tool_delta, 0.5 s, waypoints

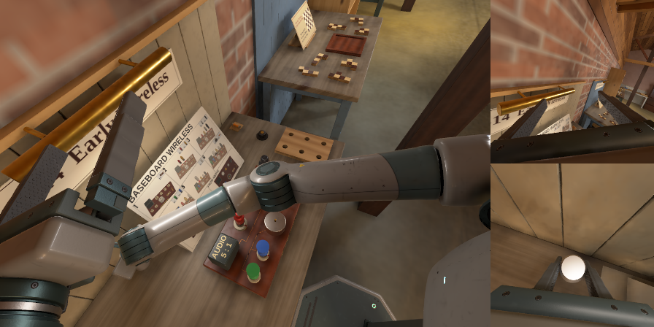R -414 725 188, -53 84 13, 24 0 97, 52. L -195 183 187, -13 7 99, 90 -40 15, 128. Base. Camera 800, -6 81 59, 100 7 0

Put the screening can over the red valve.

R494517405511500483490 L500501500500500500500 B500500500
